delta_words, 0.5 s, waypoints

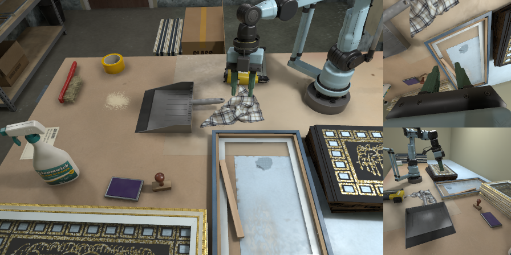R 122 542 615, -2 96 -27, 97 -5 -26, 38. Camera 776, -4 75 66, 100 5 0

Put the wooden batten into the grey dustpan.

R left 19 down 64 near 107 tipnear 11 cw 55 tipright 25
